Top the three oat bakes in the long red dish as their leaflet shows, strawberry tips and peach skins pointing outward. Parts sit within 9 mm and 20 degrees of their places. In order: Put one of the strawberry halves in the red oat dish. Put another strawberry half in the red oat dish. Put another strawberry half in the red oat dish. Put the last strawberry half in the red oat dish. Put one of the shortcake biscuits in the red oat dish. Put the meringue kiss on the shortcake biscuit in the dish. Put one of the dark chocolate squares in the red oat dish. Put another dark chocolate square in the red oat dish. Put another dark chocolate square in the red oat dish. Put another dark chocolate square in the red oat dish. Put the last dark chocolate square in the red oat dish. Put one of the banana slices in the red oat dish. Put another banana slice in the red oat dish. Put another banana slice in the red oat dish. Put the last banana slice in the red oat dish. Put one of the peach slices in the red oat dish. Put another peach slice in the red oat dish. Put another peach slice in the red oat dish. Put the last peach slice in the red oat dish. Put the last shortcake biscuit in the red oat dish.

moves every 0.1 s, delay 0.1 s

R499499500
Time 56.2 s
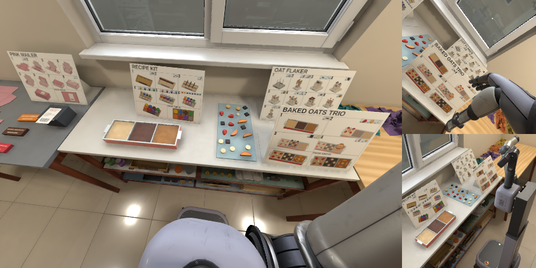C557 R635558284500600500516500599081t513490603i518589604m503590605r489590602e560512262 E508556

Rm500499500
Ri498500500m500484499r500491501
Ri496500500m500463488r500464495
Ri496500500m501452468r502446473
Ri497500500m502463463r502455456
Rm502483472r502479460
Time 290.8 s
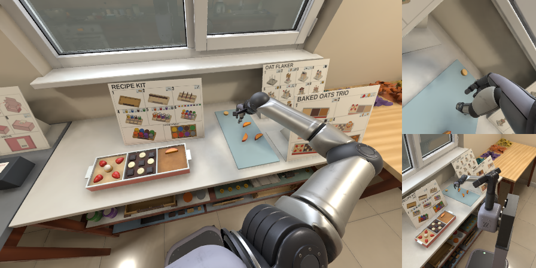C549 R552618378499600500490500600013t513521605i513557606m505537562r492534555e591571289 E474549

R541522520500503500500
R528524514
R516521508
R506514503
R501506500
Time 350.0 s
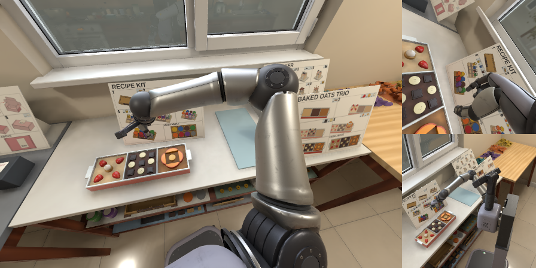C549 R446596336500600500439501579024t513514605i513565606m506537562r491534555e536535309 E474549

R498499500
hold
hold
hold
hold
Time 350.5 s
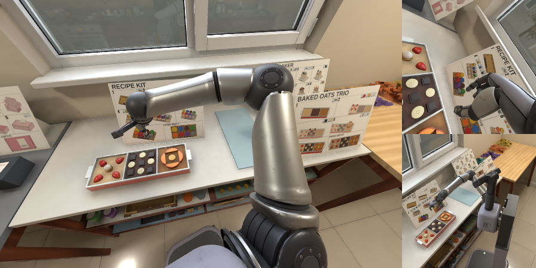C549 R445596337500600500439500580024t513514605i513565606m506537562r491534555e533535309 E474549

hold
hold
hold
hold
hold
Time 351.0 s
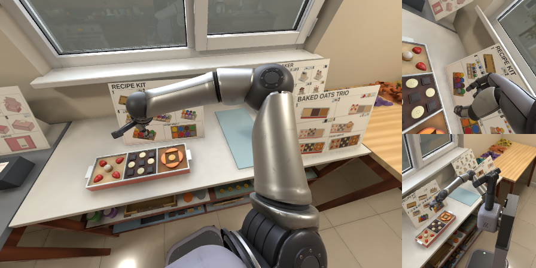C549 R445596337500600500439500580024t513514605i513565606m506537562r491534555e533535309 E474549

done
